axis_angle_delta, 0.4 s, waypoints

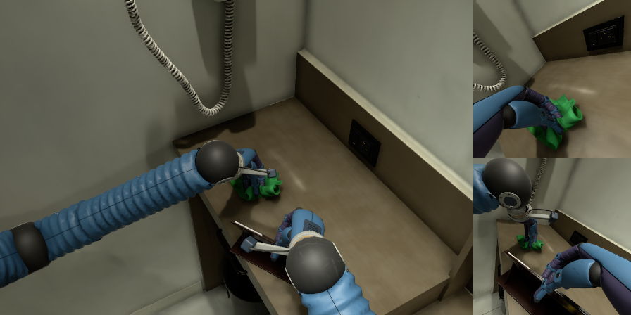R 555 -298 87, 18 38 -91, 98 -11 15, 20, tips 15 16 144, 22 50 141, 7 52 143, -10 50 138. L 736 -197 23, 9 -24 -97, -98 -20 -4, 1, tips 11 -36 144, 23 -49 142, 6 -54 143, -10 -43 136. Camera 52 -406 846, 66 25 -71, 31 -95 -5

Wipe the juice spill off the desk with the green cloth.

right position: 0.1 0.0 -0.2; rotation: -0.11 0.97 0.19 0.2; gripper: 0.5; thumb: -0.1 0.5 0.0; index: 0.0 -0.2 -0.1; middle: 0.0 -0.5 -0.2; ring: 0.0 -0.2 -0.1
left position: 6.5 -1.7 0.0; rotation: -0.91 0.11 -0.40 0.4; gripper: 0.0; thumb: 0.8 -4.6 -1.2; index: -0.5 2.2 -1.2; middle: -0.1 1.7 -0.8; ring: 0.1 0.4 -0.2
